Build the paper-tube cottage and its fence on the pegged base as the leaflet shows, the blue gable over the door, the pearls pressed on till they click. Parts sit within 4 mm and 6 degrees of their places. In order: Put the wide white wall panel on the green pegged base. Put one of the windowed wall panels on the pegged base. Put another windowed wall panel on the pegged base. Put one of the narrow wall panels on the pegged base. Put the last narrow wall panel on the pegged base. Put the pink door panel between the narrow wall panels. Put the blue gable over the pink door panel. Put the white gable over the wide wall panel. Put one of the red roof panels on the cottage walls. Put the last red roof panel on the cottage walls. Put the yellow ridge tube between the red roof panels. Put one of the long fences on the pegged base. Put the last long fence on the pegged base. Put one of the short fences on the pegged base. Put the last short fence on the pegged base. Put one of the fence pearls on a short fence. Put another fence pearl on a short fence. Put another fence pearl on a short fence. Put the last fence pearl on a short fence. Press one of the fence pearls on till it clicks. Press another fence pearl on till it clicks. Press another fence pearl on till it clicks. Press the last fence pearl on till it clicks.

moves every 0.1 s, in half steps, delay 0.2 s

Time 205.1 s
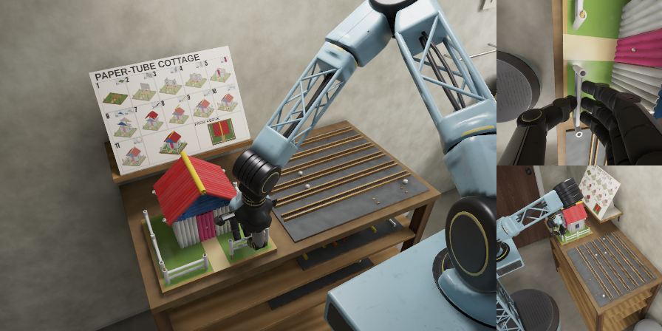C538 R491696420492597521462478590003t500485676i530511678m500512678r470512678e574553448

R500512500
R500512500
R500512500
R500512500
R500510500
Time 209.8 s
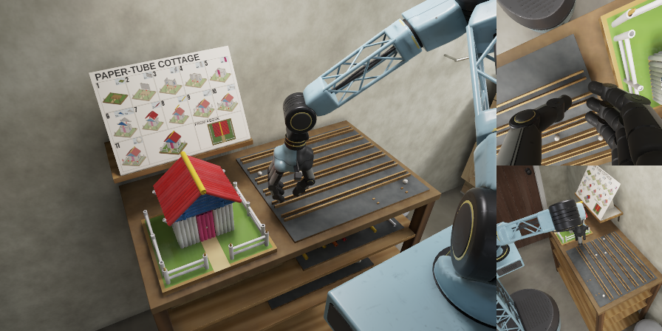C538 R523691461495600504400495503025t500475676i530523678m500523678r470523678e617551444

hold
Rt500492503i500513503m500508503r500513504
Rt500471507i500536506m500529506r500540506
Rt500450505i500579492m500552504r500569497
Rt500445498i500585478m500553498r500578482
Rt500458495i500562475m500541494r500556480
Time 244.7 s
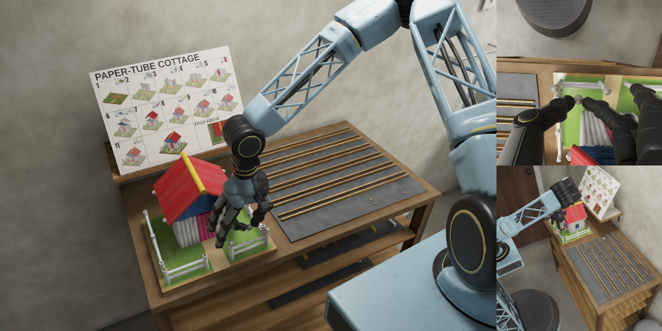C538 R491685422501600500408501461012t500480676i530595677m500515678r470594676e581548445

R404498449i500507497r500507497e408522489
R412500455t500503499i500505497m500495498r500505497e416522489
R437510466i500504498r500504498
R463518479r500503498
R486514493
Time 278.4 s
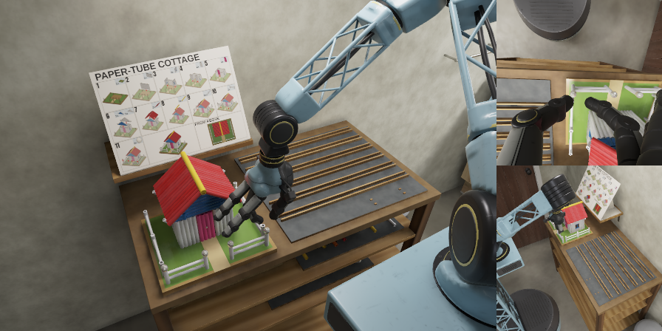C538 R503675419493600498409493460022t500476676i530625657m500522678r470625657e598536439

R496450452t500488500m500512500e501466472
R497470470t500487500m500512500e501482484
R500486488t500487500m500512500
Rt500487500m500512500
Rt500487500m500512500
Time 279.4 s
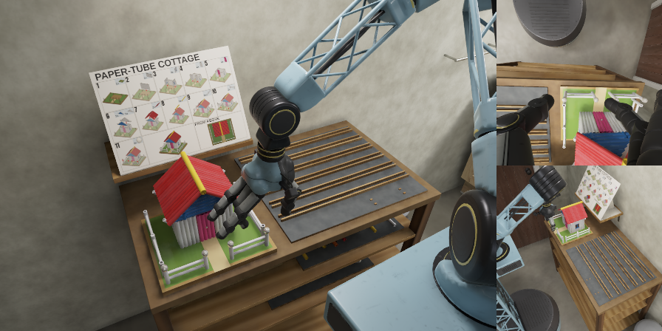C538 R502661406494600498409493460092t500442676i530625657m500557678r470625657e598525430

Rt500487500m500511500
Rt500486499m500511499
Rt500488500m500511500
Rt500488499m500512500
Rt500490500m500512500
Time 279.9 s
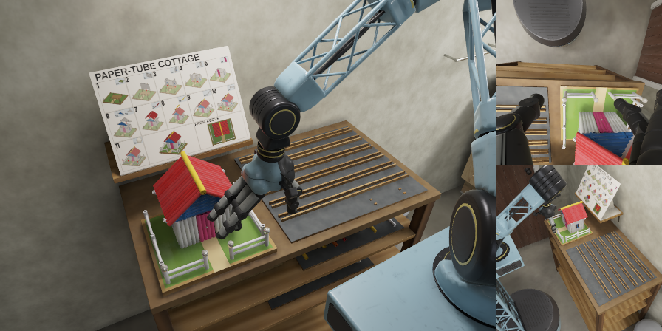C538 R502661406494600498409493460124t500426677i530625657m500573678r470625657e598525430

Rt500492501m500510500
Rt500495501
Rt500495499
hold
Rt500497499
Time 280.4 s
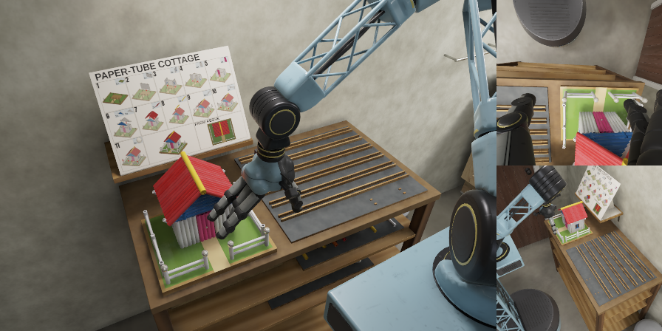C538 R502661406494600498409493460152t500410677i530625657m500591678r470625657e598525430

hold
hold
hold
hold
hold
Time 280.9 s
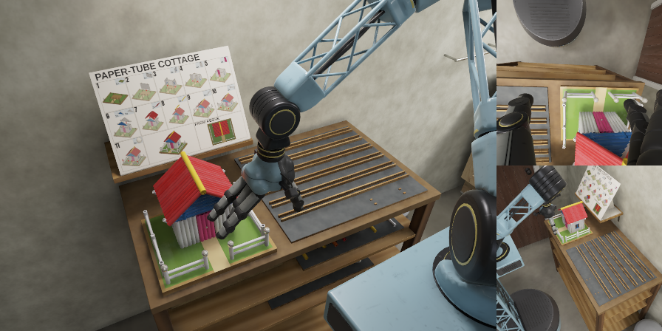C538 R502661406494600498409493460152t500407676i530625657m500591678r470625657e598525430

hold
hold
hold
hold
hold
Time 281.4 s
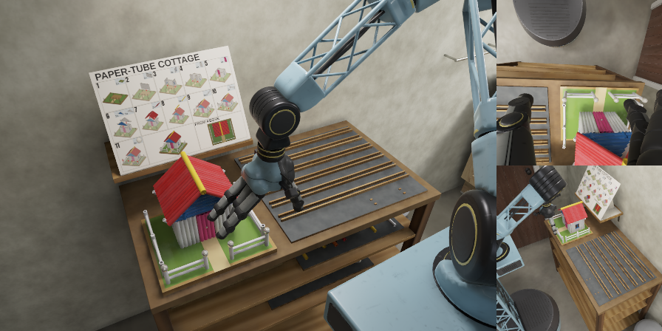C538 R502661406494600498409493460152t500407676i530625657m500591678r470625657e598525430

done
